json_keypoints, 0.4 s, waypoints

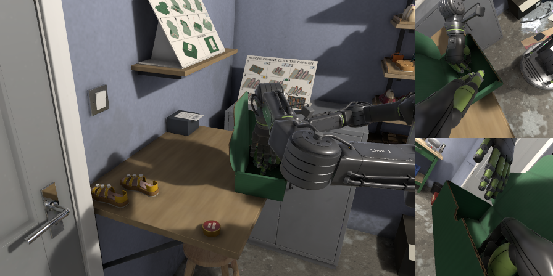R 514 -19 932, 20 38 -90, 44 79 43, 0, tips 21 44 80, 17 50 125, 6 44 74, -10 41 66, -22 39 60. L 456 149 1052, -8 43 -90, -18 88 44, 30, tips 55 -104 75, 27 -143 97, 5 -153 102, -18 -145 98, -40 -123 85. Base. Camera 239 960 1515, 41 -81 -41, -89 -46 1
{"right": {"points": [490.1, -64.4, 1040.6, 510.0, -26.7, 928.0, 518.9, -11.0, 936.6], "thumb": [21.3, 44.4, 80.1], "index": [16.8, 50.2, 125.2], "middle": [6.2, 43.7, 74.4], "ring": [-9.8, 40.6, 66.1], "little": [-22.4, 38.8, 59.7]}, "left": {"points": [465.0, 97.1, 1159.3, 451.6, 171.0, 1062.5, 460.5, 127.4, 1040.7], "thumb": [55.1, -103.6, 74.7], "index": [27.0, -143.4, 97.3], "middle": [4.6, -153.0, 102.2], "ring": [-17.6, -144.7, 97.8], "little": [-40.4, -122.5, 84.9]}, "base": [0.0, 0.0, 0.000]}

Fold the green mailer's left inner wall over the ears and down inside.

{"right": {"points": [488.7, -64.6, 1020.8, 505.4, -30.9, 906.4, 514.4, -14.9, 914.2], "thumb": [21.9, 44.8, 80.6], "index": [21.3, 29.1, 115.7], "middle": [5.7, 43.6, 74.2], "ring": [-10.2, 40.2, 66.7], "little": [-22.6, 39.0, 60.4]}, "left": {"points": [457.1, 139.2, 1154.8, 447.8, 181.2, 1040.1, 458.7, 133.7, 1032.5], "index": [26.9, -143.1, 97.6], "middle": [4.6, -152.8, 102.8], "ring": [-17.3, -144.3, 98.1]}, "base": [0.0, 0.1, 0.000]}
